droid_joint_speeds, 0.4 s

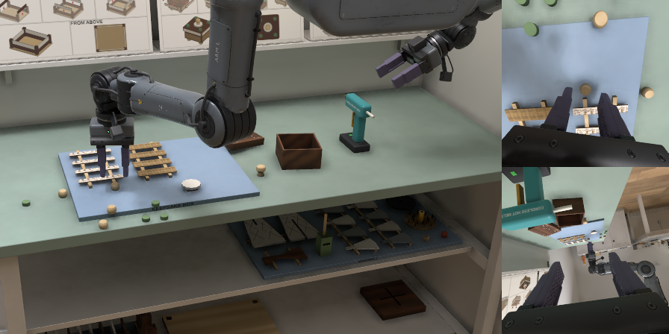R joints 36 72 -68 93 -44 43 18, 381 -289 1010, 0 87 -49, -100 0 0, 70. L joints -2 -1 23 91 7 -89 -45, 385 405 842, 0 0 -100, 26 97 0, 40. Torso joints 665. Base. Camera -1166 676 1630, 83 -33 -44, -35 -94 4

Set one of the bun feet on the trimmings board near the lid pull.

[0.00, 0.00, 0.00, 0.00, 0.00, 0.00, 0.00, 0.26, 0.03, -0.01, 0.03, -0.22, -0.02, 0.19, 0.00, 0.57, 0.000, 0.000, 0.000, 0.000]
